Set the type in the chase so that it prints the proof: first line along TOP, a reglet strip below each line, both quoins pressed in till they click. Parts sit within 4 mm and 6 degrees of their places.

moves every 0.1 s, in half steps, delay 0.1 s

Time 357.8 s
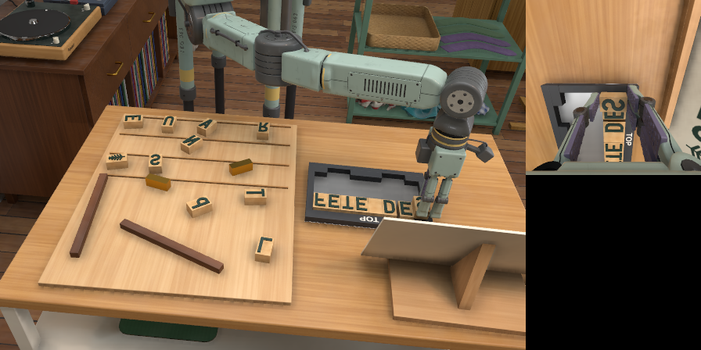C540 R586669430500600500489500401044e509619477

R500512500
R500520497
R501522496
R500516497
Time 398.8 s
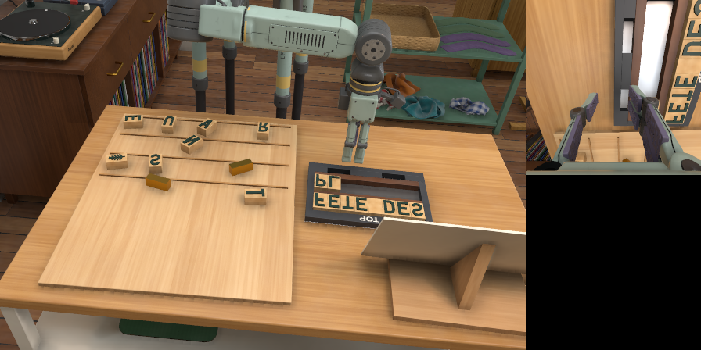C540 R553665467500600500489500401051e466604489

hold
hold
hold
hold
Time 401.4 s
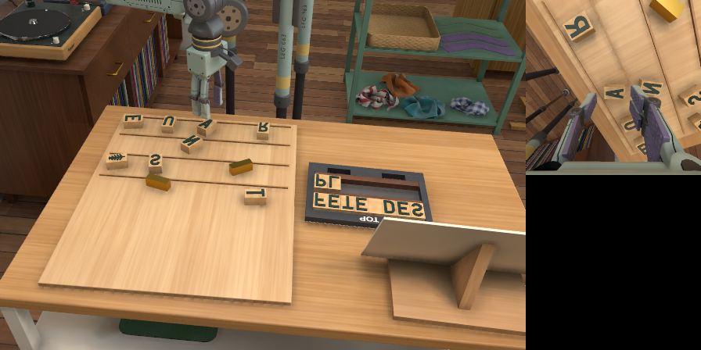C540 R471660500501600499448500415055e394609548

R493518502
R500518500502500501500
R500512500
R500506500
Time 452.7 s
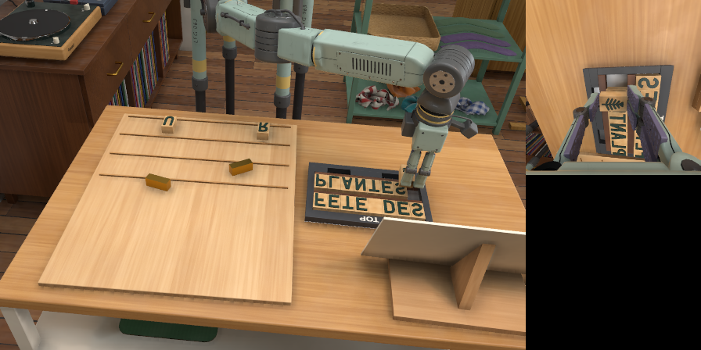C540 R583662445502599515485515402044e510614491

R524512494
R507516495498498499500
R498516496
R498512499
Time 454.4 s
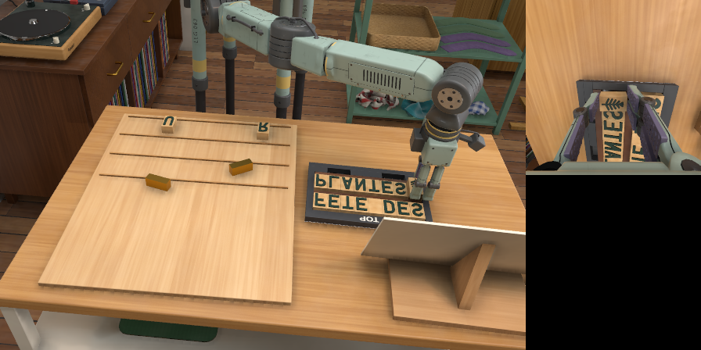C540 R586669443502599514489514402044e517619494

R502516504480500502500
R501522506482500500500
R499518504489500501500
hold
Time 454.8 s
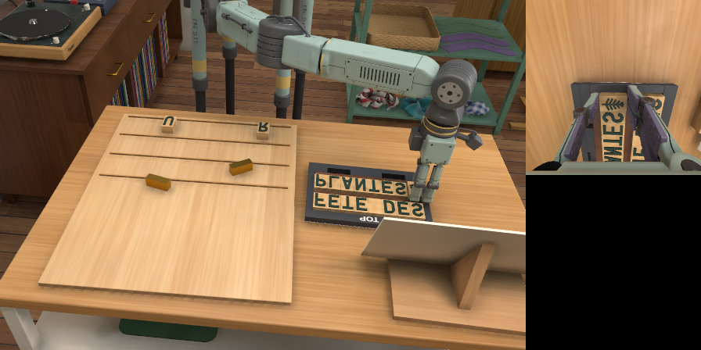C540 R587672444500600502489502401044e510617491

hold
hold
hold
R500502500500500500510
R500502500500500500506
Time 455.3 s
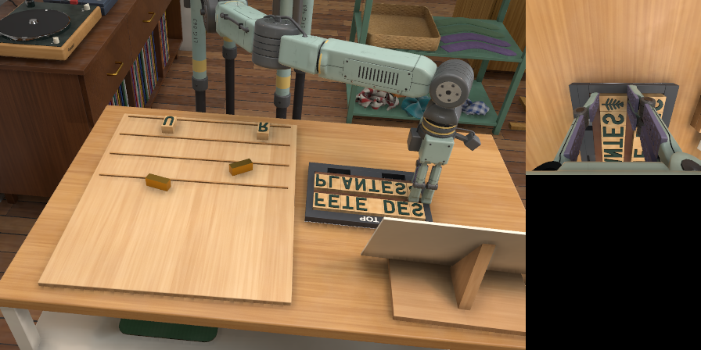C540 R586673445500600500489500401044e509617490

hold
hold
R500492500
R500480500
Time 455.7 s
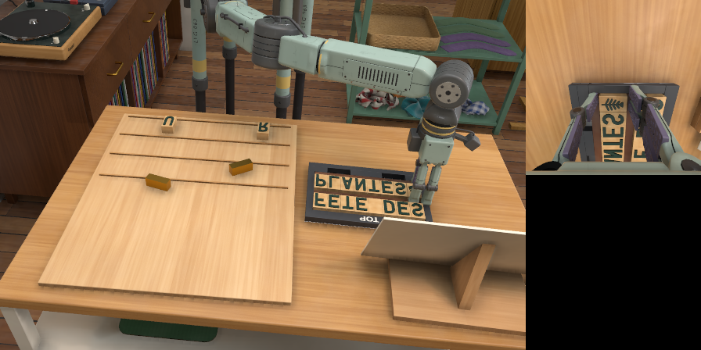C540 R586673445500600500489500401051e509617490

R492466501500498500495
R475456505500496500500
R450460510500492500494
R423472514500486500500
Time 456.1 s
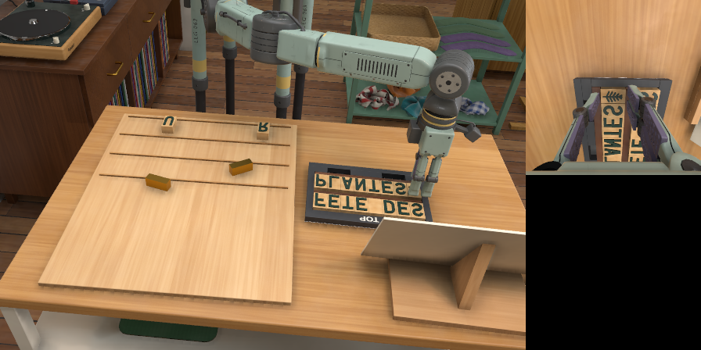C540 R584667445500600500490500401046e506614490

R399486518502482501495
R381490521503480500500
R377492523503478500495
R374494523502478501500
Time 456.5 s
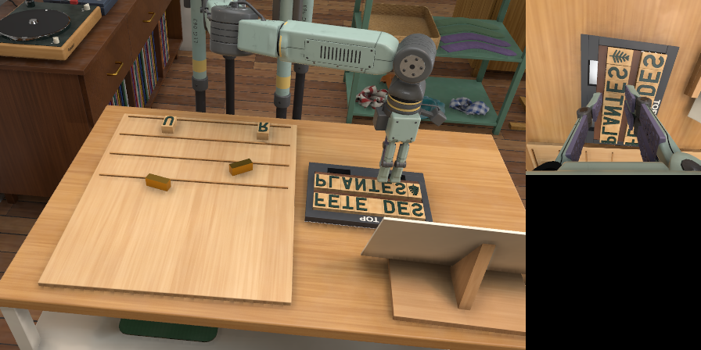C540 R565663448500600499502499400037e484609487

R374496523502478501495
R377498523503478500500
R377496523503478500500
R377494523502478501500
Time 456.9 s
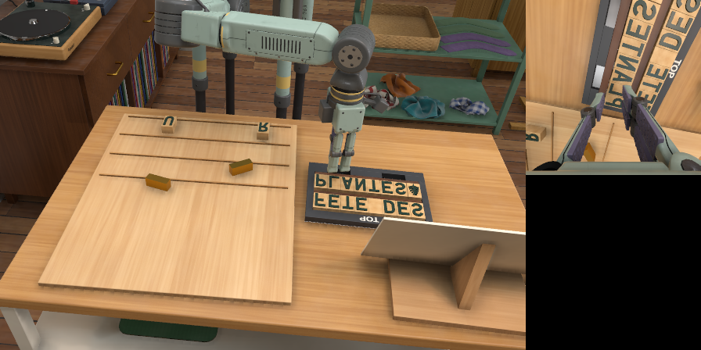C540 R539662453501600499518499402029e456607490

R374494523502478501500
R377496523502478501500
R381498521503480503500
R390498520503480503500
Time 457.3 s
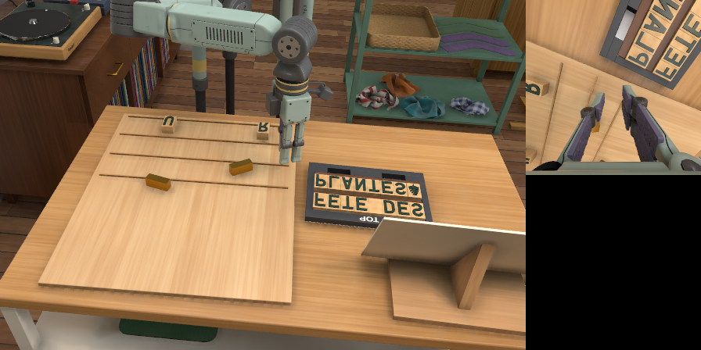C540 R513661458501600499533499406029e433607500

R411500517503484500500
R434500513503488500500
R464506506502494501500
R485514503
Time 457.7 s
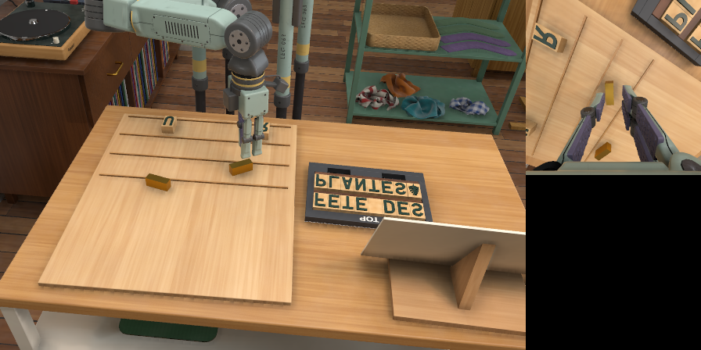C540 R494660461501600500544499410029e418609510

R496520499
R498516499
R500510500
hold
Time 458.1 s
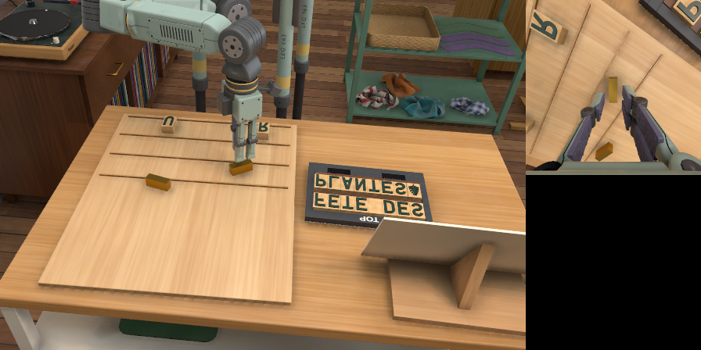C540 R492663462500600500544500410029e417610511

hold
hold
R500512500500498500500
R500526500
R499534502500498500500
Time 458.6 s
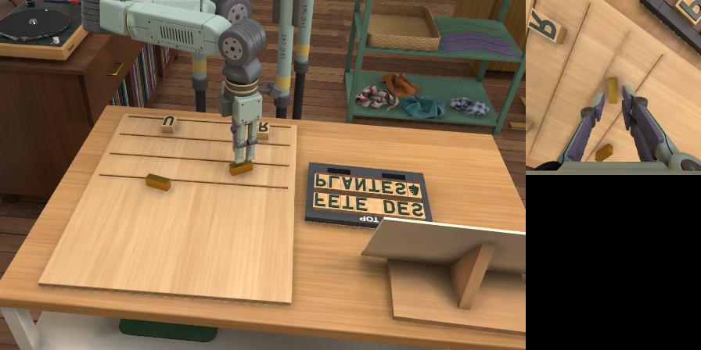C540 R492665462500600500545500411029e417611511

R499530502
R500520500
R500514500500500500479
hold
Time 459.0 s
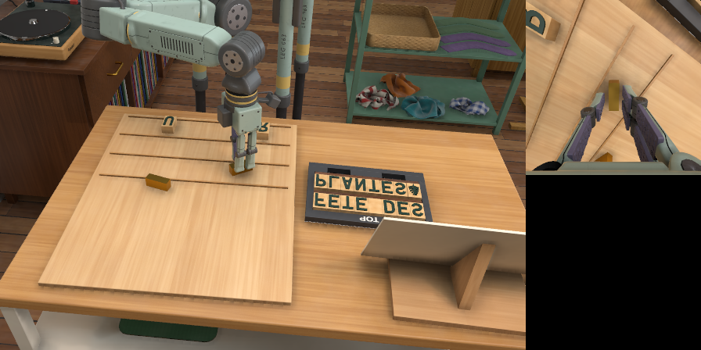C540 R492671462500600500546500411029e416614510

R500502500
hold
hold
hold
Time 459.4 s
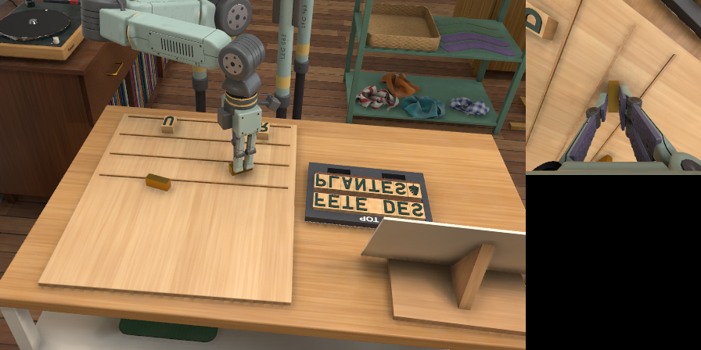C540 R492672462500600500546500411017e416614510

hold
hold
R500496500
R500480500
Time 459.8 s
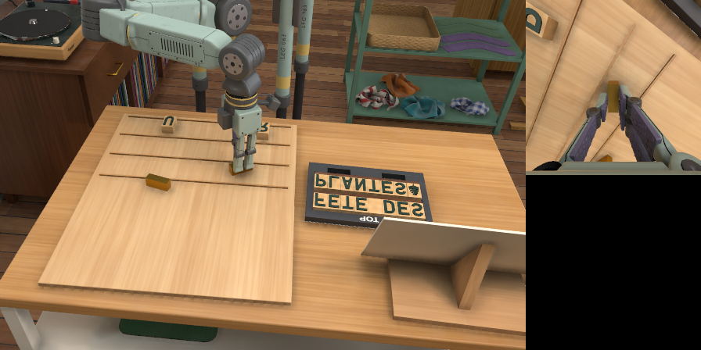C540 R492672462500600500546500411017e416614510

R503462500
R516454500500506500500
R537456499500512500500
R564472498500520500500
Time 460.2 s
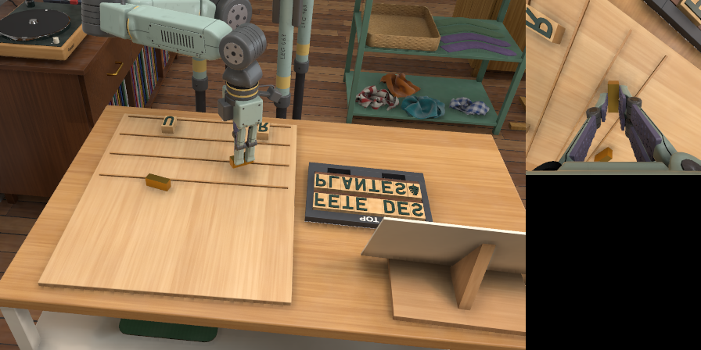C540 R493665462500600500544500410017e417611510

R589484499500526500500
R608492498500532500500
R618496499500536500500
R622500497498538499500
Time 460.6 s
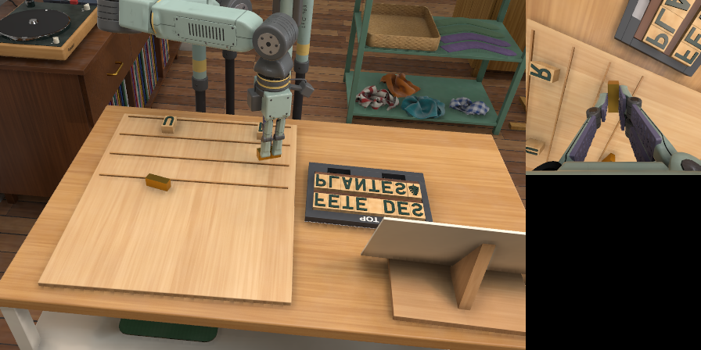C540 R510661462499600500528501404017e430606502

R621504499498538499500
R612504500498534499500
R601506501498530499500
R575510500498524499500
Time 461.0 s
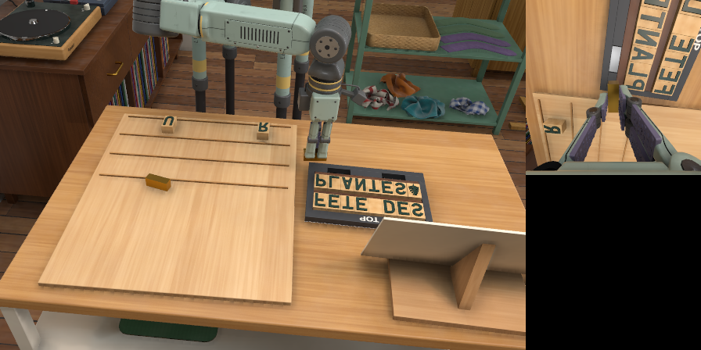C540 R535661462499600500501500400017e451603493

R551512498498516499500
R524518499498508499500
R506520499
R500518500
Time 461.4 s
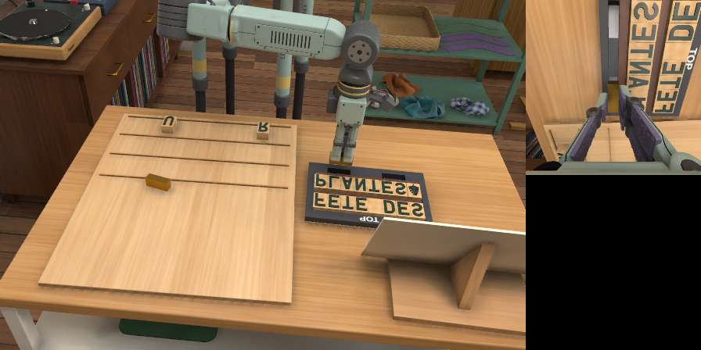C540 R547664461500600500489500401017e461604490

R498512499
hold
R498502499
hold
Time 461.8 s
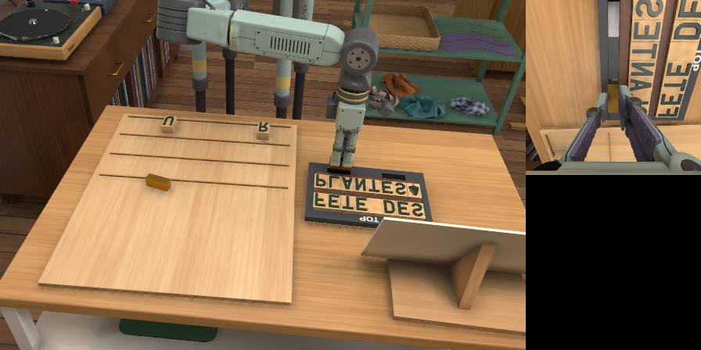C540 R547667461500600500489500401017e461605490

R500500500
hold
R500506500501500498500
R500512500
R500516500
R500516500
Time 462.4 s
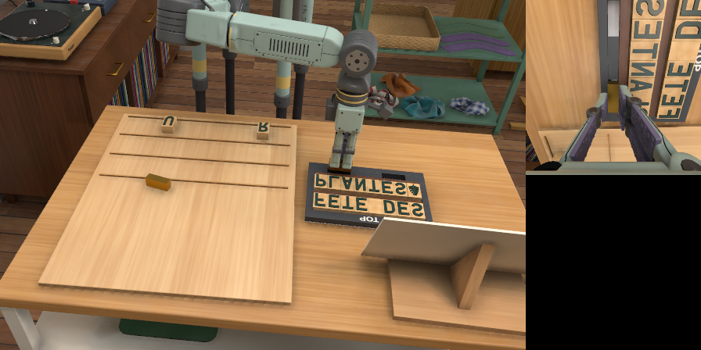C540 R547668461501600500489500401017e460606489

R500516500
R500514500
hold
R500502500
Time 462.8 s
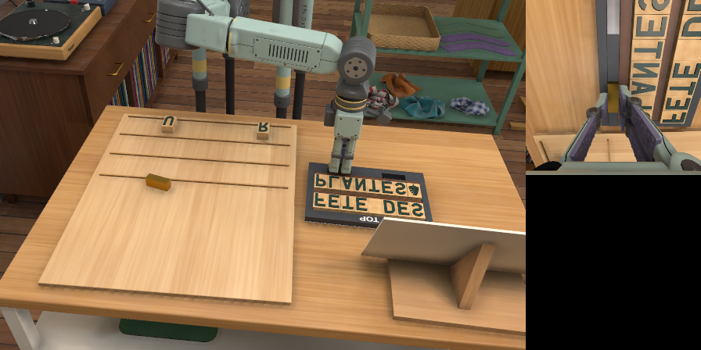C540 R547671461501600500489500401017e460607489

hold
hold
R500508500
R500514500
R500520500
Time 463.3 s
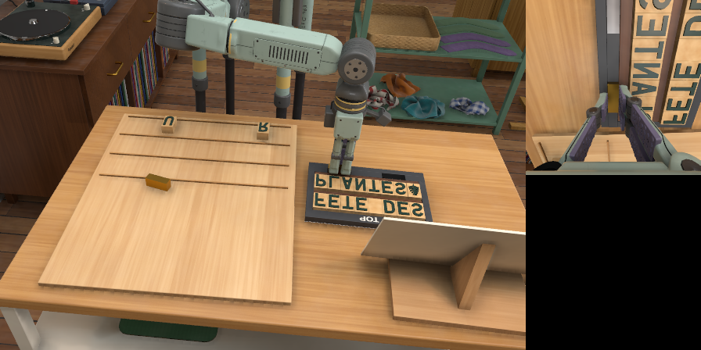C540 R547672461501600500489500401017e460608489

R500522500
R500524500
hold
R501512498
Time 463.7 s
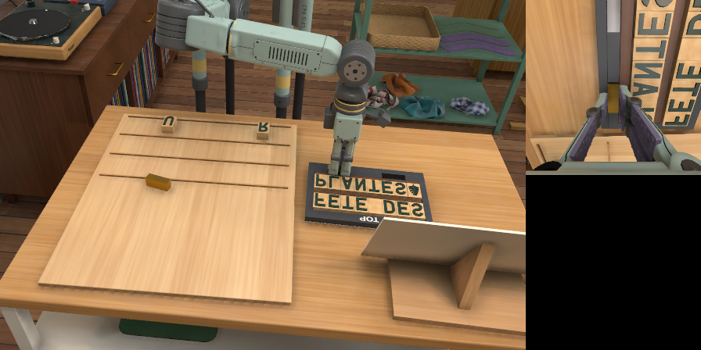C540 R546673461501600500489500401017e460608489

R501504498
R500498500
R501494498
hold
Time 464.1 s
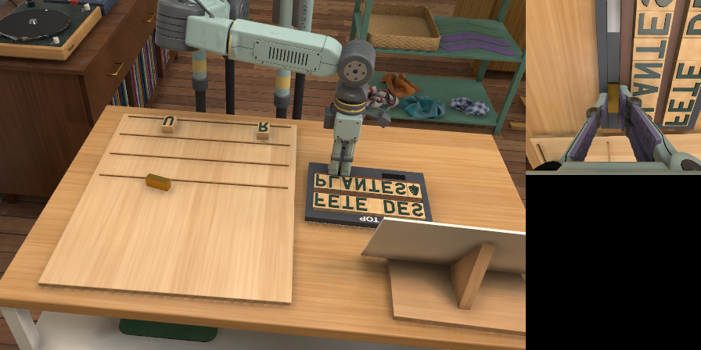C540 R546673461500600500489500401017e460608489

hold
R501496498500500500510
R501496498500500500506
R501486498
R497476500501500498506
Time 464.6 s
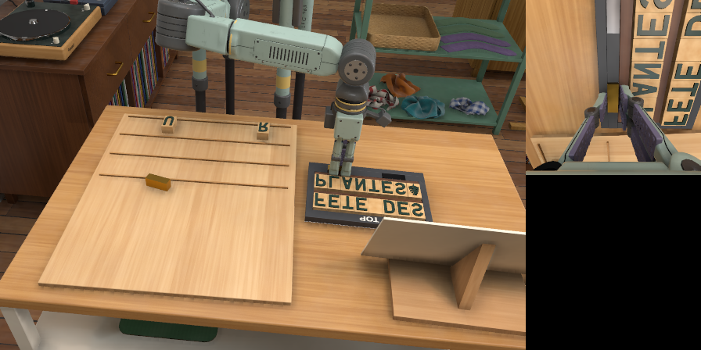C540 R547672461500600500489500401021e460608489

R483462499500502500500
R463456495500504500500
R432466491500504500500
R405482486500506500500
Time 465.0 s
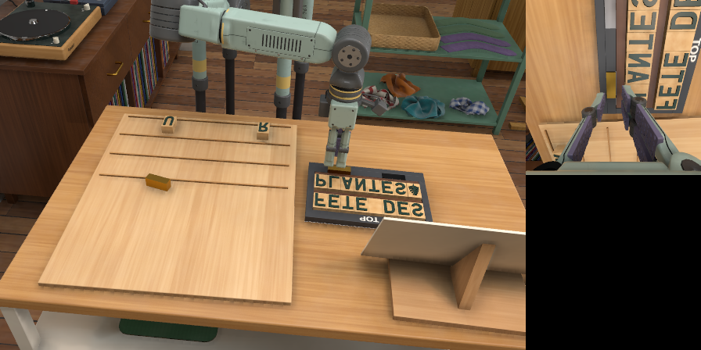C540 R542664461501600500487500401027e457604491

R386490484500508500500
R376492483502508501500
R372494482502508501500
R372496482502508501500
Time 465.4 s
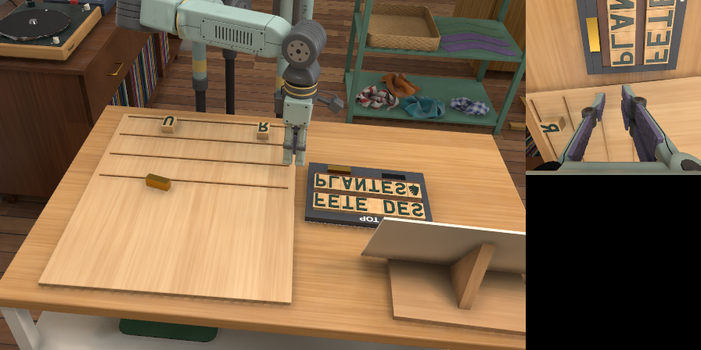C540 R517662457501600500482500402027e439603498

R375496482502508501500
R375496482502510501500
R369496482502510501500
R371494484500508500500
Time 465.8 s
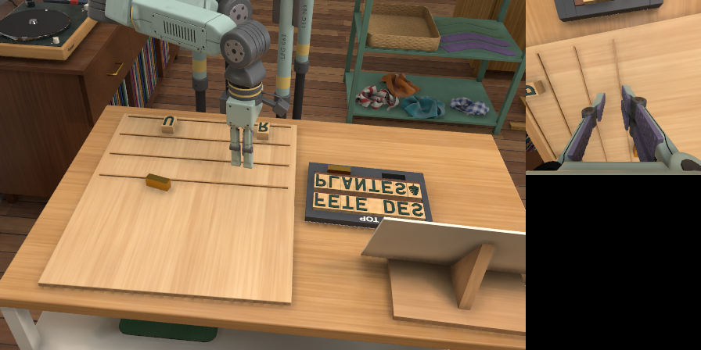C540 R491661453501600500475500403027e422604509

R373494483499508502500
R373496481500510503500
R380500481500508503500
R395500486500506500500
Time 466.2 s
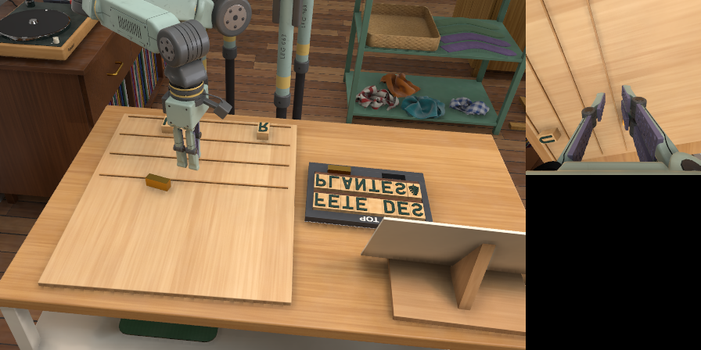C540 R464660449500600500469500405027e410605520

R418500489500506500500
R447502492
R475510495500502503500
R493518499
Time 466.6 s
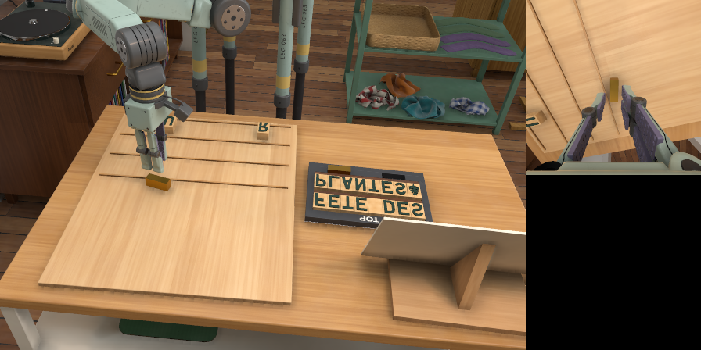C540 R449661447501600500466500406027e405607526

R500518500
R500514500
hold
hold
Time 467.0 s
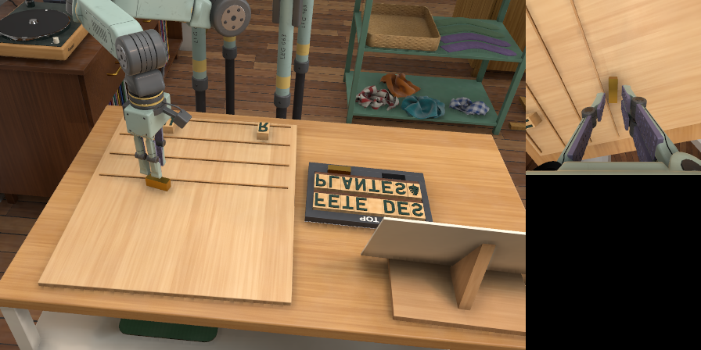C540 R449664447500600500466500406027e405609526

hold
R500514500
R500526500
R500532500
R500530500
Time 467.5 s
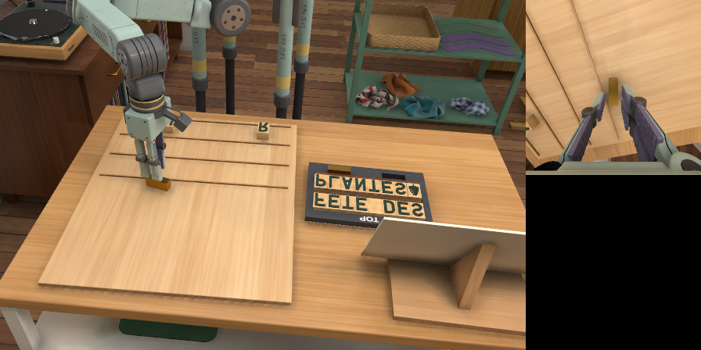C540 R449666447500600500466500406027e405610526

R500522500
R500514500500500500481
hold
hold
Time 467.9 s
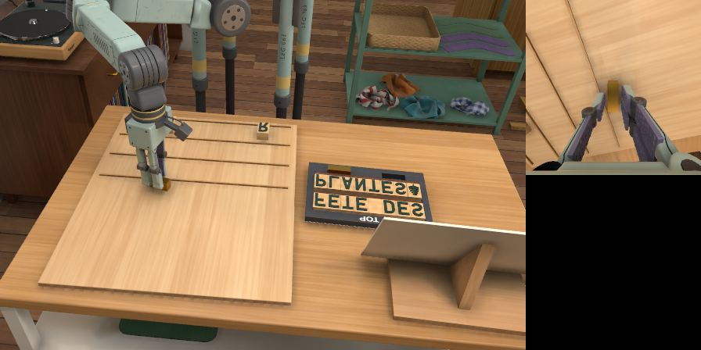C540 R449671447500600500466500406027e404612525

hold
hold
hold
hold
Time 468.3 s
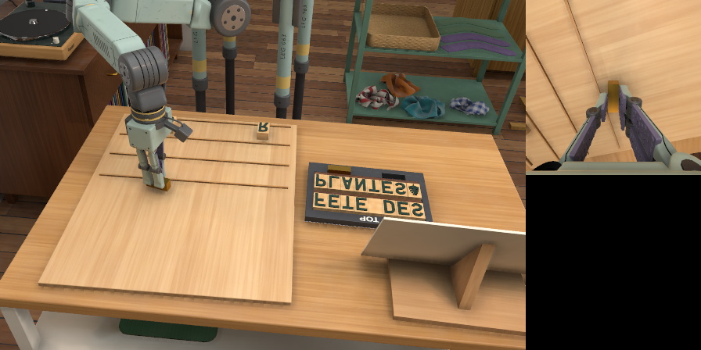C540 R449672447500600500466500406017e404612525

hold
R500498500
R500480500
R503462500
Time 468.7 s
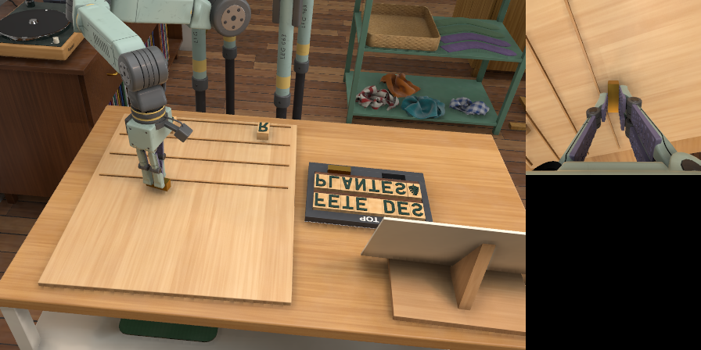C540 R449671447500600500466500406017e404612525

R517452501
R539458504500498500500
R569470505500496500500
R595484508500494500500
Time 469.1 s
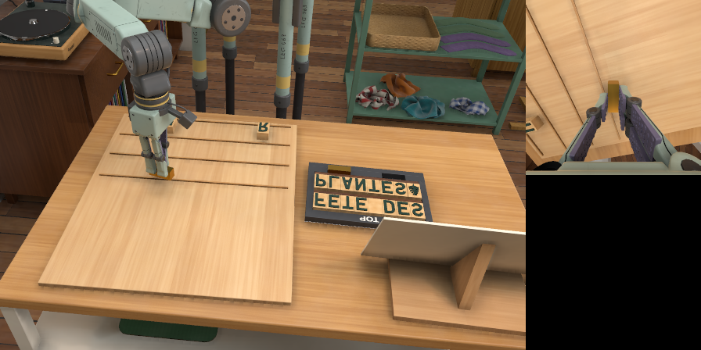C540 R453663448500600500466500406017e406608525

R617490509500494500500
R626492508500494500500
R632492510501494498500
R633494512500492500500
